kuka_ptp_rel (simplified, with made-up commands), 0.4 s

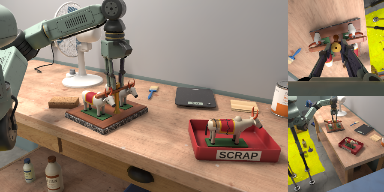R joints -40 110 63 105 62 109 44, 624 -124 143, 0 0 -100, -88 47 0, 27. Torso joints 581. Base. Camera -98 -557 417, 85 38 -36, 42 -91 2

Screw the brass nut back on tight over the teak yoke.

PTP_REL {A1 -0.10, A2 0.26, A3 0.15, A4 0.03, A5 -0.13, A6 -0.25, A7 46.75}
GRIP(20.4)
